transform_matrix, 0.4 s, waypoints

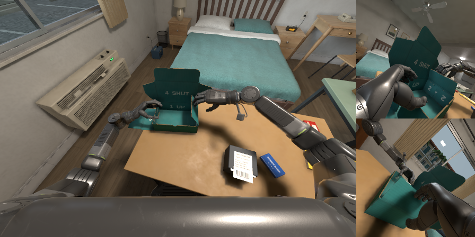R 478 -126 932, 24 39 -89, 16 89 43, 62, tips 15 8 125, 21 84 126, 4 86 125, -12 87 122, -28 89 109. L 479 110 892, -14 -96 -24, -88 23 -41, 57, tips 22 -14 125, 21 -85 125, 4 -86 125, -12 -87 121, -22 -87 109. Base. Head 0 54. Camera 71 -2 1410, 57 0 -82, 0 -100 0
right matrix: -0.957 0.157 0.244 0.478 0.245 0.889 0.386 -0.126 -0.156 0.429 -0.890 0.932; gripper: 0.062; thumb: 0.015 0.008 0.125; index: 0.021 0.084 0.126; middle: 0.004 0.086 0.125; ring: -0.012 0.087 0.122; little: -0.028 0.089 0.109
left matrix: -0.451 -0.881 -0.141 0.479 -0.155 0.232 -0.960 0.110 0.879 -0.412 -0.241 0.892; gripper: 0.057; thumb: 0.022 -0.014 0.125; index: 0.021 -0.085 0.125; middle: 0.004 -0.086 0.125; ring: -0.012 -0.087 0.121; little: -0.022 -0.087 0.109
base: 0.000 0.000 0.000
head: -0.001 0.943

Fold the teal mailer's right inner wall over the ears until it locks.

right matrix: -0.962 0.167 0.218 0.481 0.208 0.961 0.180 -0.085 -0.180 0.219 -0.959 0.893; gripper: 0.069; thumb: 0.015 0.006 0.124; index: 0.022 0.091 0.125; middle: 0.004 0.088 0.125; ring: -0.012 0.088 0.122; little: -0.027 0.090 0.109
left matrix: -0.447 -0.884 -0.140 0.478 -0.153 0.230 -0.961 0.110 0.881 -0.408 -0.238 0.885; gripper: 0.062; thumb: 0.015 -0.008 0.125; ring: -0.013 -0.087 0.121; little: -0.027 -0.089 0.109
